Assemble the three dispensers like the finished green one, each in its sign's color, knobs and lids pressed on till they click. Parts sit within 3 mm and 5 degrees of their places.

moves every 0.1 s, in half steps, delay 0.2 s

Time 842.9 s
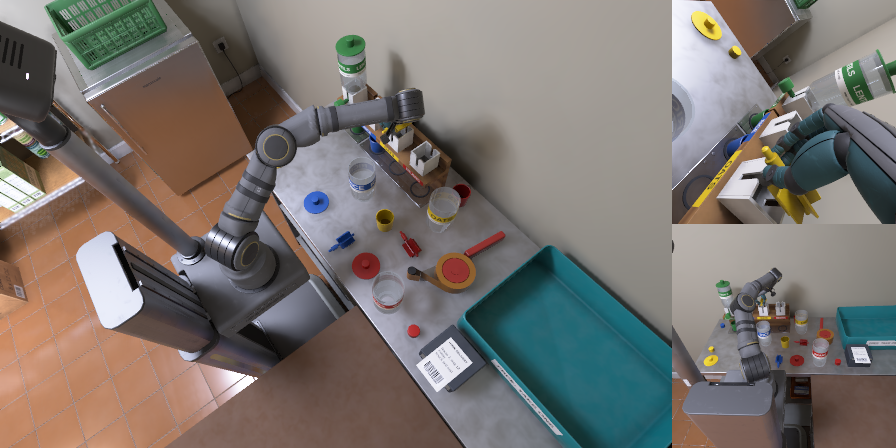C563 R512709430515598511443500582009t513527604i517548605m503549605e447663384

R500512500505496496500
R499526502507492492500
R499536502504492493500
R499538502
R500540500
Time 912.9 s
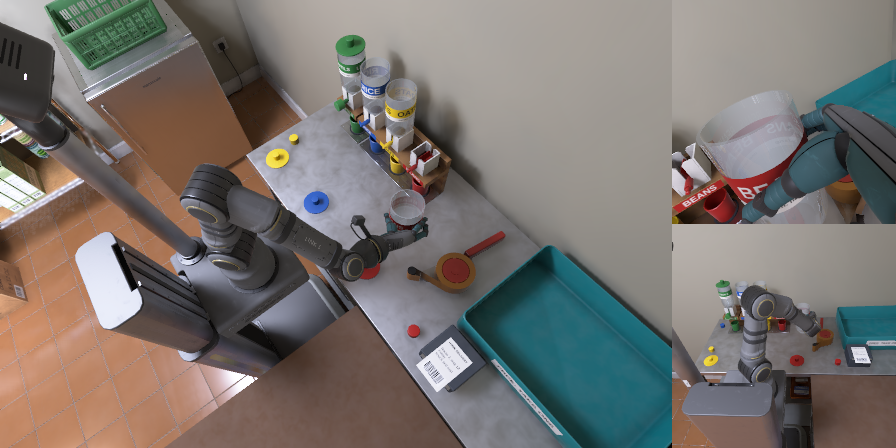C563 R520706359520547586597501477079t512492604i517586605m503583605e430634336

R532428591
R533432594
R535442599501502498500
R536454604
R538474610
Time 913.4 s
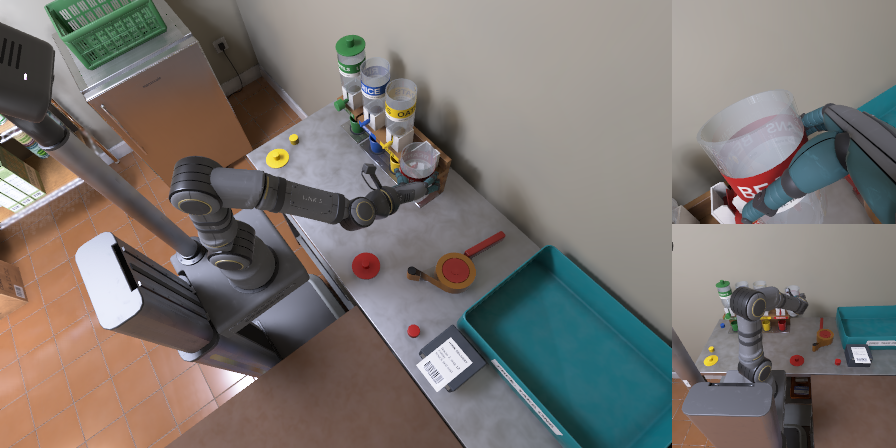C563 R527690380519547586597501477079t512493604i518586605m503583605e423633340

R539496613
R539516613
R534528603
R524522568
R510512531
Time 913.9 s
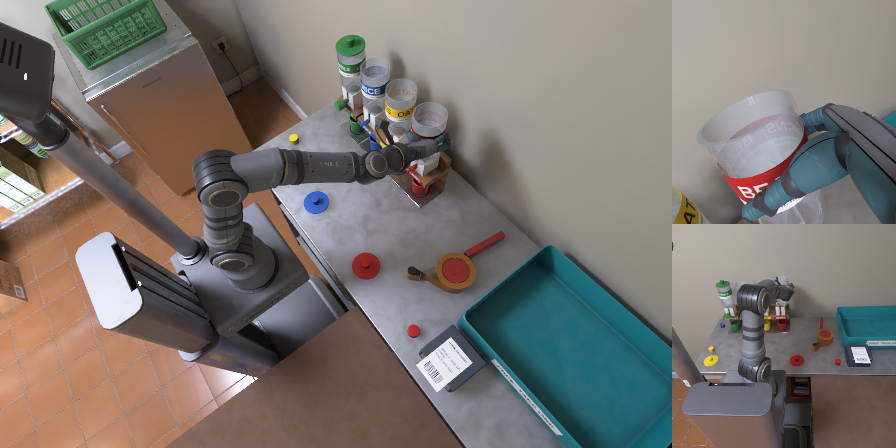C563 R536687406520547586597500477079t512493604i518586605m503583605e432635344

R504502505
hold
hold
hold
hold
R502500496
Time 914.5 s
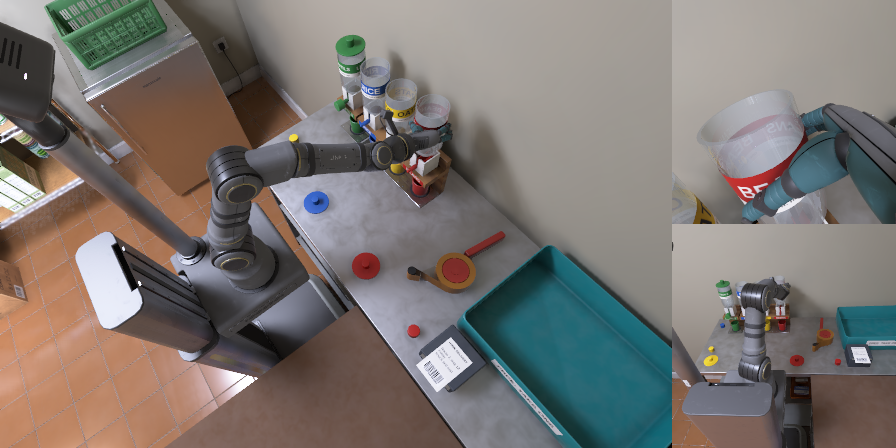C563 R538689412521547586597500477079t512493604i518586605m503583605e438637347

hold
hold
hold
R499508502505500498500
R499514502509500496500
R500518500
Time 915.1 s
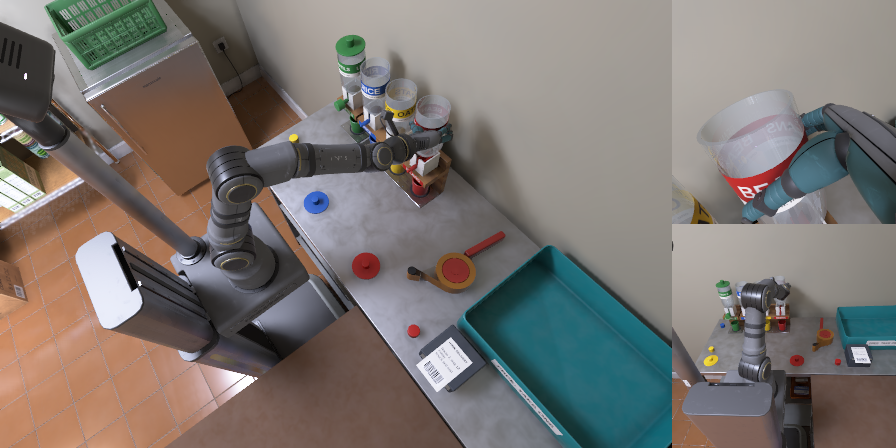C563 R538689412521547586597500477079t512493604i518586605m503583605e438637347

R501516498
R501518498
R500518500
R500518500
R500516500
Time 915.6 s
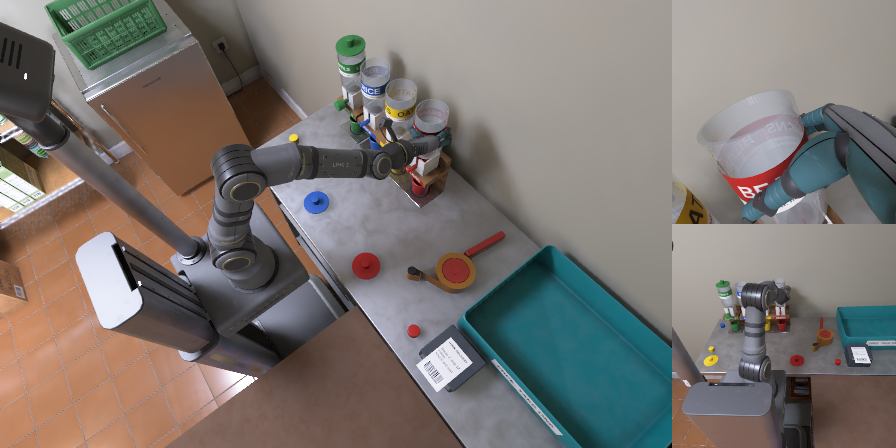C563 R538693412521543588597499477079t512493604i518586605m503583605e439638349

R501510498
hold
Rt499515503i499493502
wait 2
Rt499512503i500493502m501493501
Rt500504501i500497501m500498500
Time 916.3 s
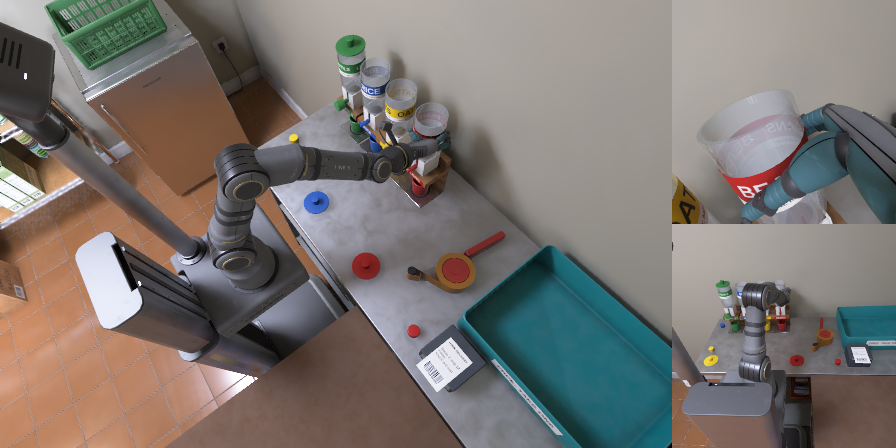C563 R538696412521543588597499477080t513492604i517587605m503583605e440638349

Rt501500500i500501500m500501500
Rt500500501m500502500
Rt500501500i500502499m500502500
Rt500499500i500502499m500503500
Rt500495498i500508496m500507499
Rt500495497i500509495m500507498
Rt500496498i500508495
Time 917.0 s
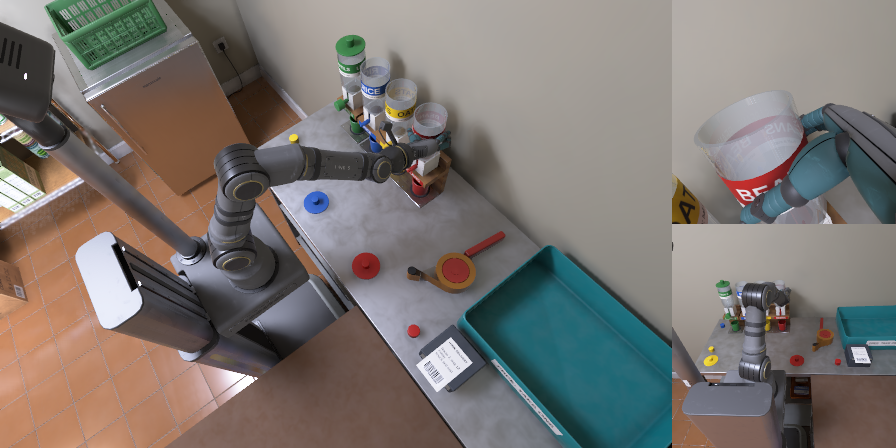C563 R538696412521543588597499477080t513490603i517588605m503585605e440638349

Rt500499500i500502499
R499498497i501499500
R495488479
R490478456
R486476431496500498500t500501500
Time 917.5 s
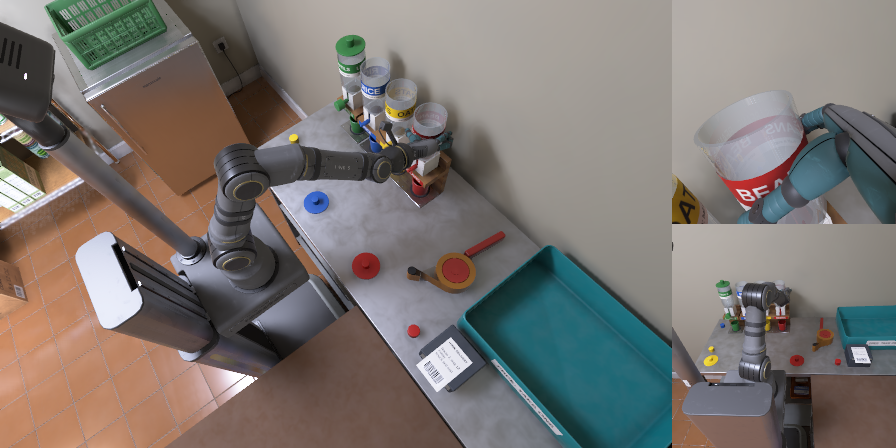C563 R538696412521543588597499477080t513485602i517591603m503592604e440638349

R484484418491498500500t500505502i500496501m500498501
R485508407484494500500t500511503i500491501m500492502
R487534399474490502500t500512502i500488500m500489501
R490554394470488501500t500510501i500492499m500490501
R490562394465488501500t500509500i500492499m500489500
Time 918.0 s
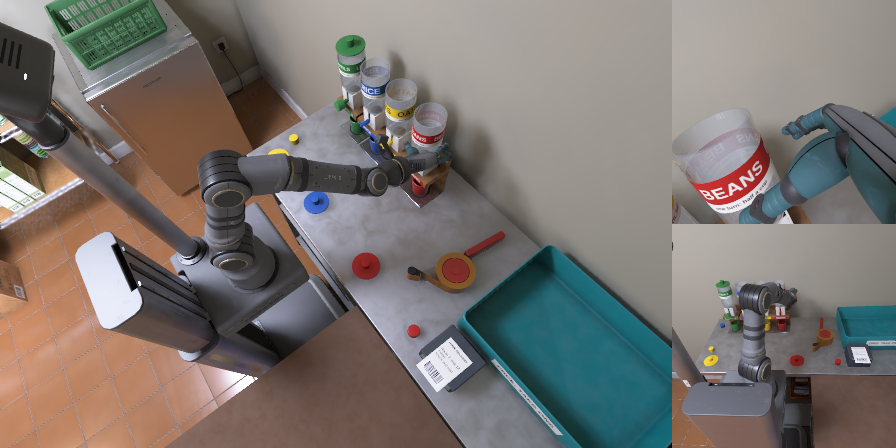C563 R534693397521547586597498478080t513490603i518584606m503590604e433635344

R489564396465488501500t499511500m500487500
R488564397464488503500t500505500i500495500m500490500
R489564396464488503500t500505500m500495500
R489564396465488501500t500502500i500497500m500500501
R491564397465488501500t500508500i500494500m500499500
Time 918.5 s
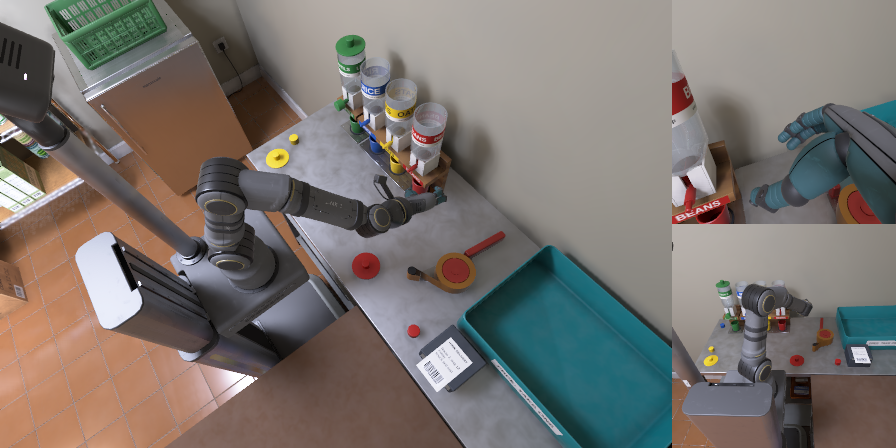C563 R531707372513568572599494488053t513506605i518571605m503572605e434635340

R490564398465488501500t500501500i500499500m500499500
R490564398465488501500t500501500i500502500
R488564397465490501500t500498500i500503500
R488566397465490501500t500499500
R488566397465488501500
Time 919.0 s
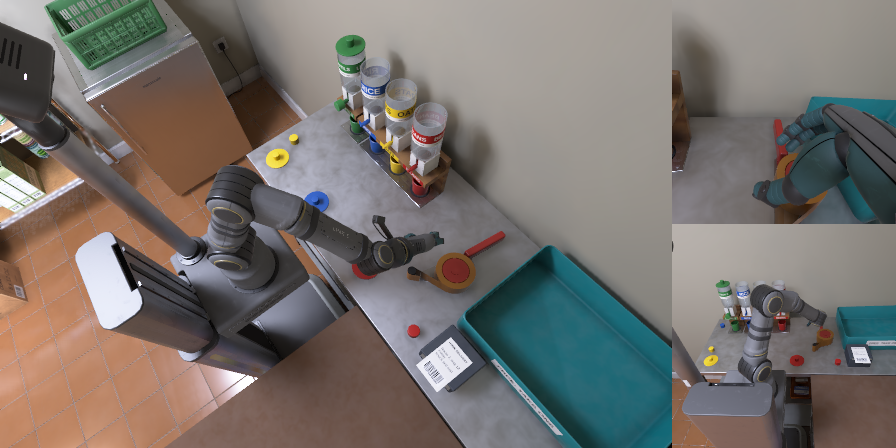C563 R529723348506585552600493500046t513510605i518568605m503570605e440638336

R488566397465488501500
R488564397465488501500
R488564397465488501500
R488566397465488501500
R488566397465490501500
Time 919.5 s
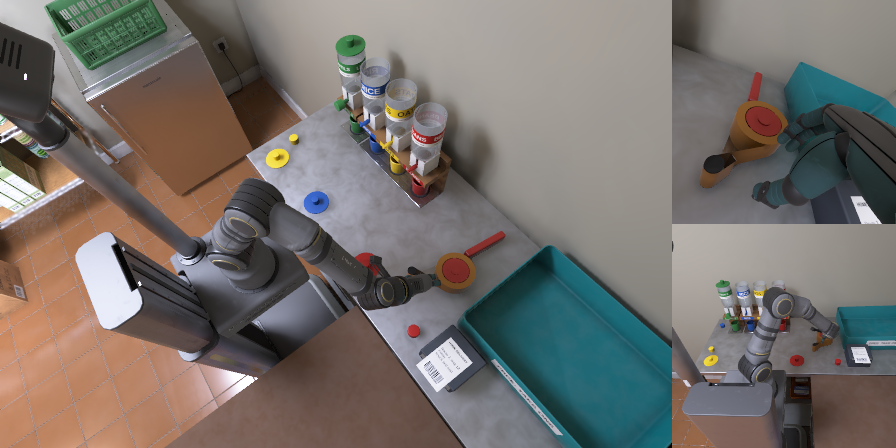C563 R526738323502596527599495511048t513509605i518569605m503570605e448642332

R489562405465490501500
R492542436477494501500
hold
hold
hold
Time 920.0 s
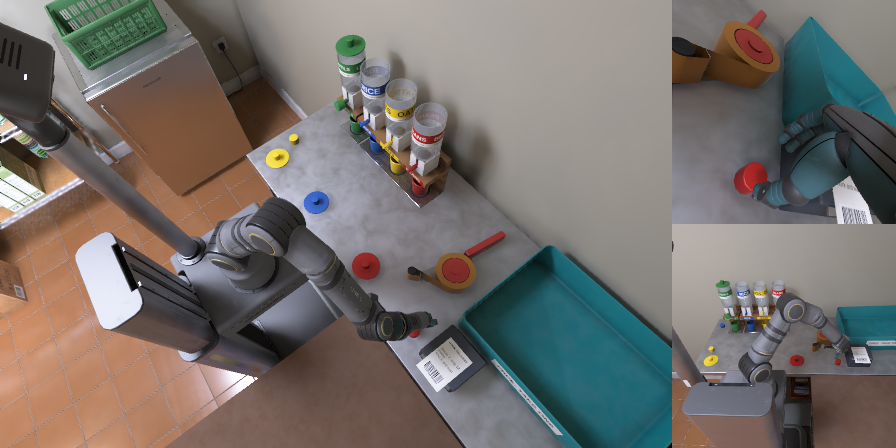C563 R523753300500600501598500520048t513509605i518569605m503570605e456649326

hold
hold
R501500503
hold
R501500503
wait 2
R503526504e508512486
R504552505498498499500
R503566504
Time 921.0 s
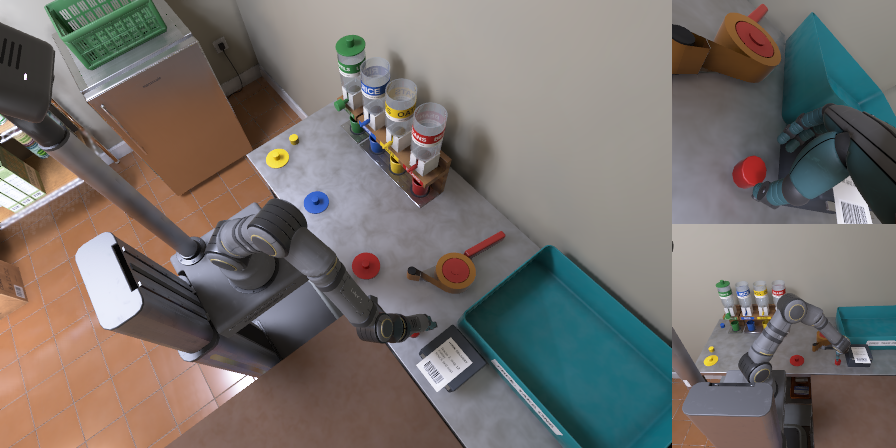C563 R523753300500600500598500520048t513509605i518569605m503570605e456649325

R501558503t500503500i500497500m500497500
R499538502t500505500i500495500m500495500
Ri500495500m500495500
Rt500504500i500495500m500495500
Rt500504500i500495500m500495500
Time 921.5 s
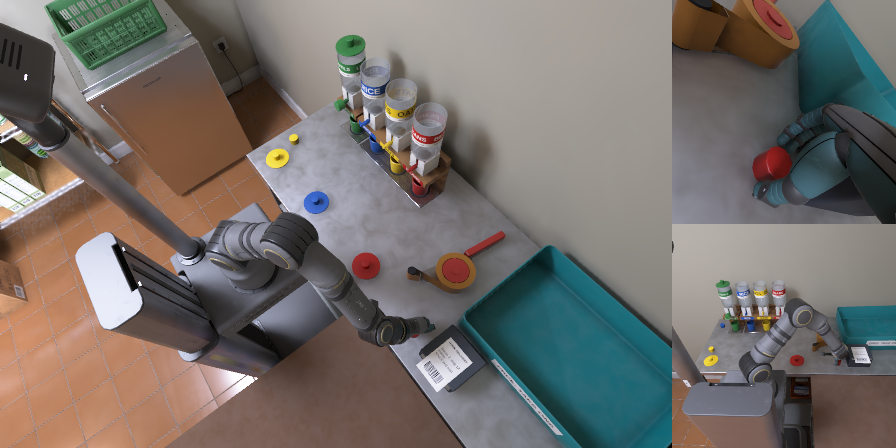C563 R523765300500600500598500521043t513511605i518567605m503568605e461655321

R502498501t500504500i500495500m500495500
Rt500504500i500495500m500495500
Rt500505500i500496500m500495500
Rt499500500i500498500m500495500
R500500500t500507498i500496499m500498499
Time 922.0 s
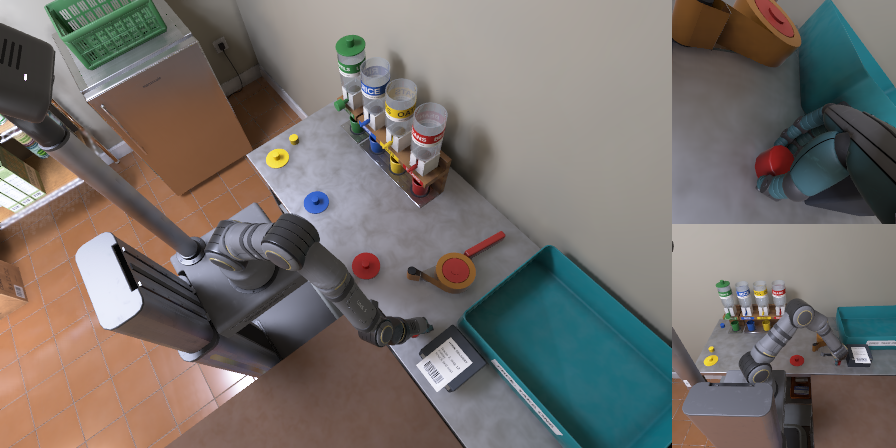C563 R523765300500600500598500520030t513516605i518559605m503560605e461656321

Rt501520495i500489497m500495498
Rt503531489i499482494m500492496
R501494503502502501500t503532488i499481493m500490496
R499472515508504498500t503531488i499479493m501488496
R498446533515510494500m501488496
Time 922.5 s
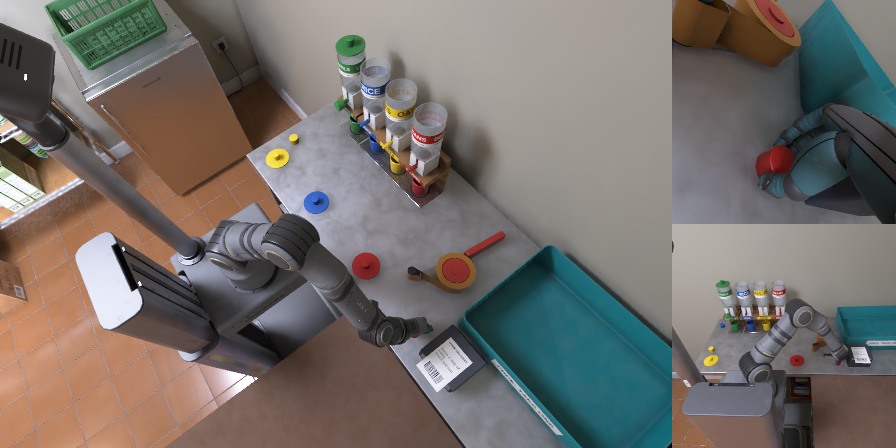C563 R523765300500600500598500520026t513519604i518558605m503558605e461656321

R494438561529518489500
R492442585541524484500t502524492i499485495m501491497
R492450598549528481500t502522493i499486496
R491452603552528481500t502525492i499484495
R490454604552530481500t503529490i499482494m500490497
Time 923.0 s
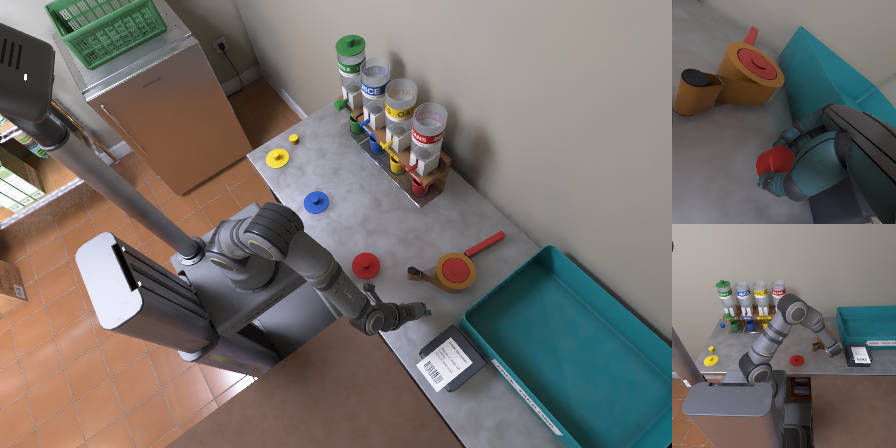C563 R522754313509598519599489507025t513519604i518557605m503558605e455649324

R491454607552530481500t503531488i499480493m500488496
R491458607550530480500
R491460607550530480500i498481493
R490464609550530480500t503525492i498486495m500491497
R490468609552530481500t503523493i498487496m500492497
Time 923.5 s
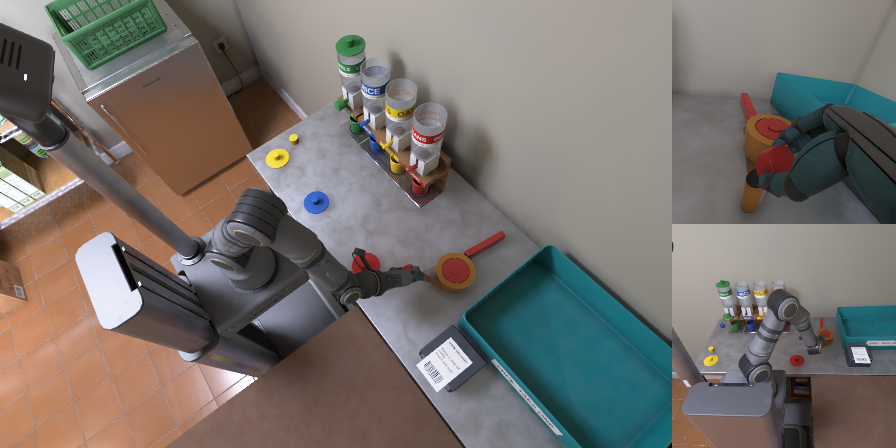C563 R521743338532580551594477476025t513519604i519556605m503558605e449643328

R491472612553530479500
R492474614553530479500t502523493
R492478614550530480500t502525492i499485495
R491480616550530480500t501523493i499486496
R491482616550530480500
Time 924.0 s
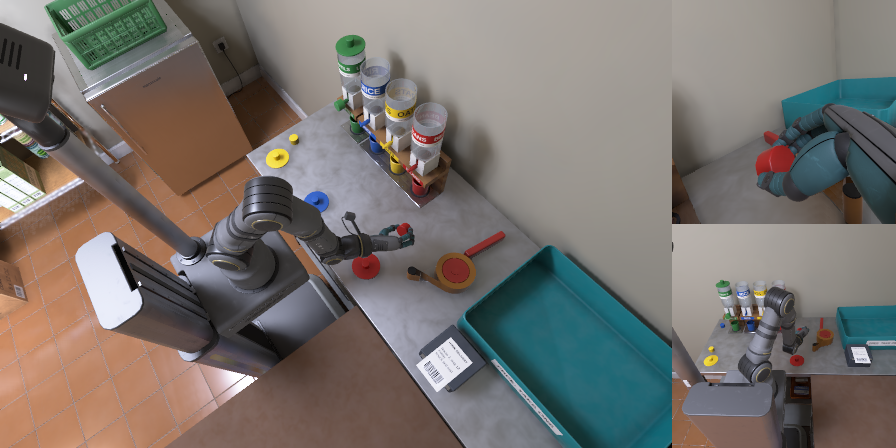C563 R519735365557547567581479446025t514519604i518557605m503557605e452644336

R492484619550530480500
R492484619552530481500
R493484613549528481500
R494490577533520486500
hold
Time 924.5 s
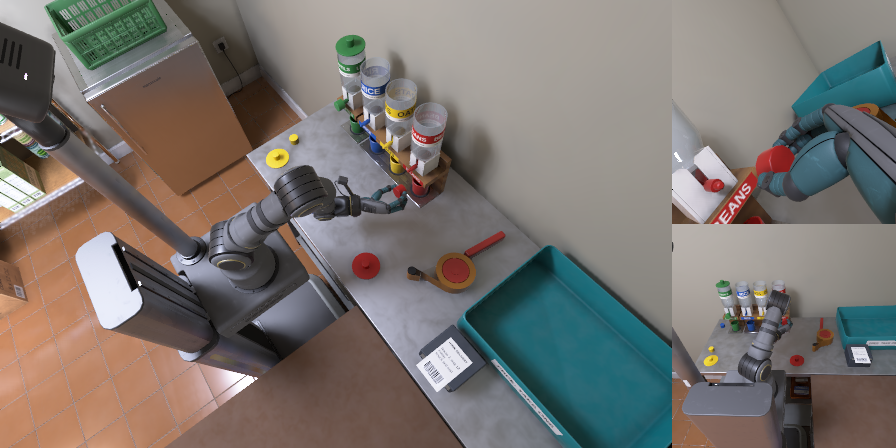C563 R518729392578510562563495423026t514519604i518557605m503557605e464657349

R499498506
R501498498
hold
hold
hold
R501500498
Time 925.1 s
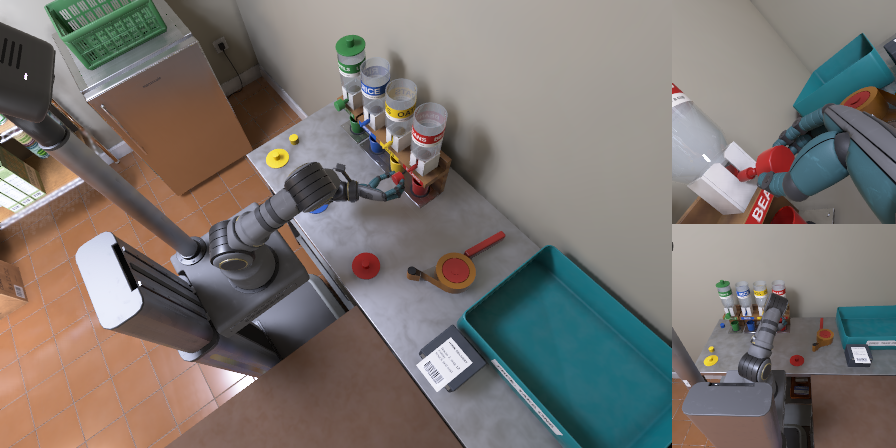C563 R517728399582500558558500418026t514519604i518557605m503557605e468663355

R502500496
hold
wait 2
R511498509502494501500t500523493m501492498
R523496517502490501500
R528496520500490500500
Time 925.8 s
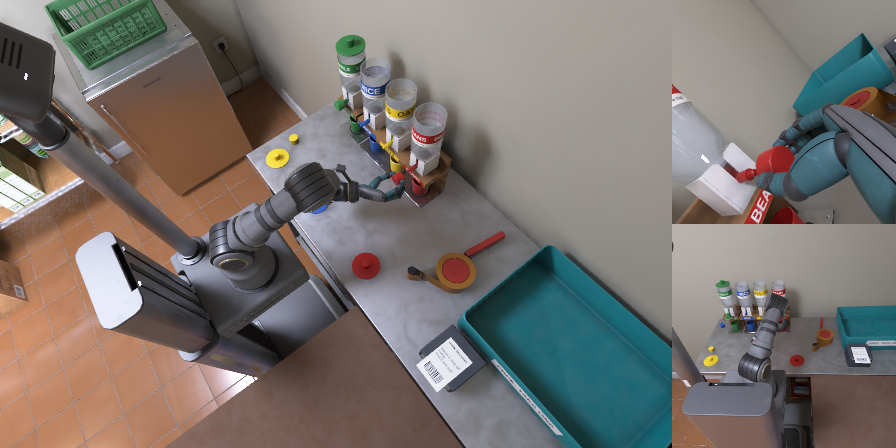C563 R517728399581500558558500419026t514519604i518557605m503557605e468663355

R524498518
R519500515e505508498
R520500513
R521500512
R520498513
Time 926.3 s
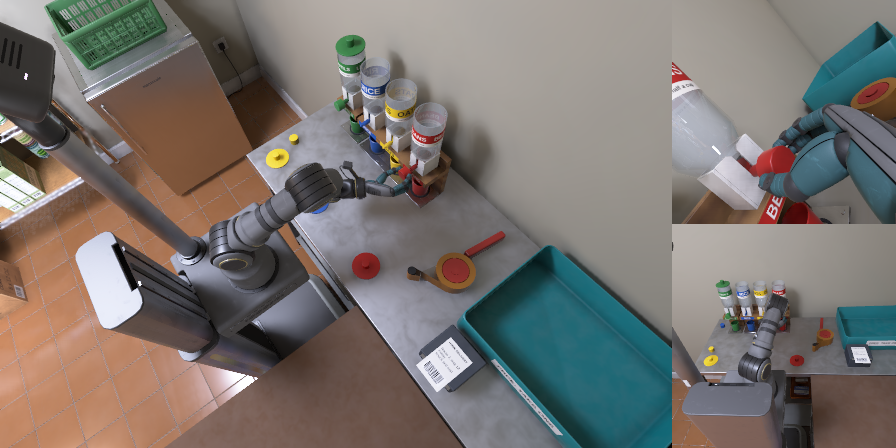C563 R523728403578500562562500422026t512519604i518557605m503558605e468663355

R518500512
R518500512t502524492i499485495m501491497
R517500514t503527491i499483494m501491497
R514500512t503530489i499482493m501490496
R502500505t504531488i499482493
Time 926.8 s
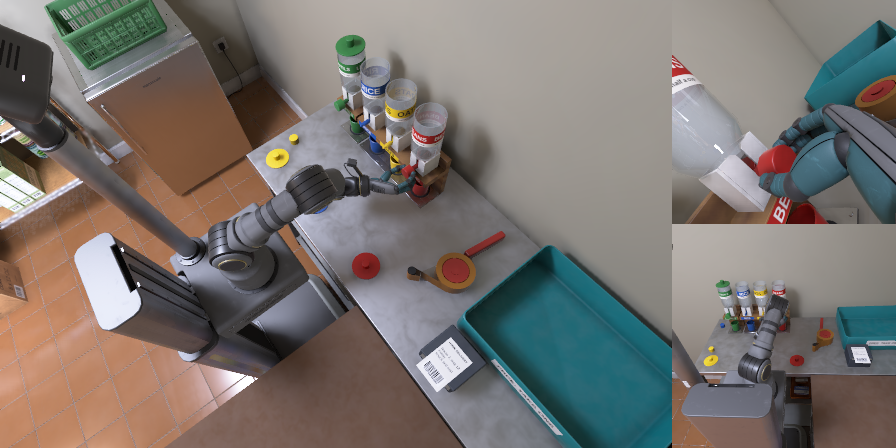C563 R525727404579500562562500421024t512519604i518556605m503557605e469665355

R492500498
R484500491m500490497
R481500485
R483500489t502524492i499486496m500492498
hold
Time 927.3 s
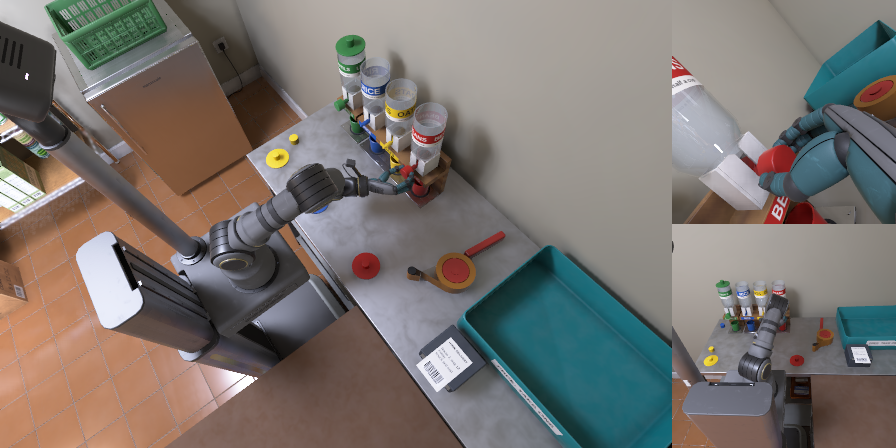C563 R524728404579500562562500421024t513520604i518556605m503557605e468664355

Rt503527490i499484494m501490496
Rt503529489i499481493m501488495
Rt503531488i499480492
hold
Ri499480493
R495498493
R501498498
R508498502
hold
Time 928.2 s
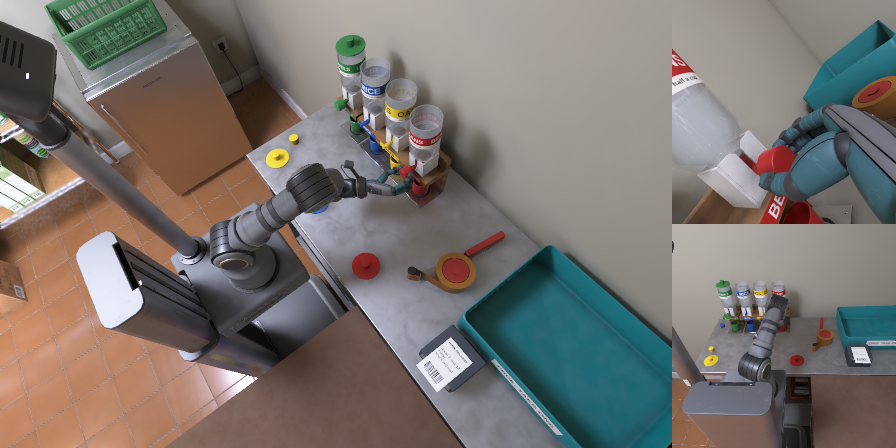C563 R523728403578500562562500422025t512520604i518556605m503558606e468664355

R504500502t502524492i499485495m501491496
Rt501508498i500495498m500497499
Rt500499500i500501500m500501500
Rt500499500i500501500m500501500
Rt500499500i500502500m500502500
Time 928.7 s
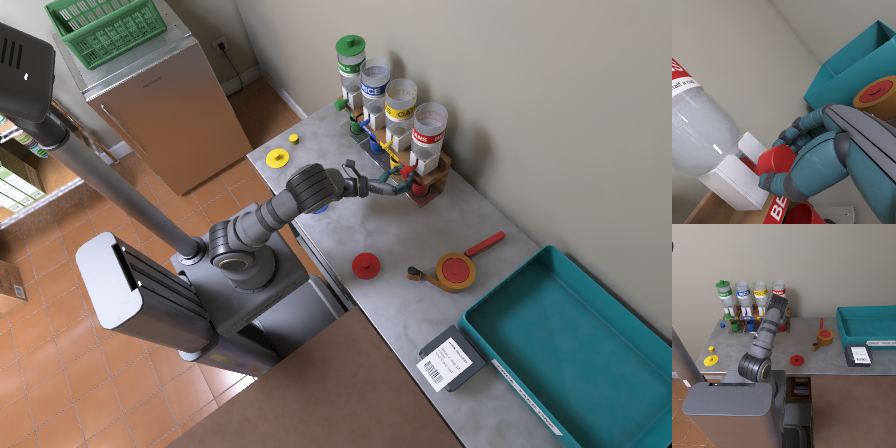C563 R524728404579500562562500421026t512519604i519557605m503558605e468664355

Rt500499500i500502500m500503500
Rt500495499i500506500m500506500
Rt500493500i499509500m500507500
Rt500495500i499506500m500505500
Rt500498500m500502500
R497500496t501502500i500499500m500499500
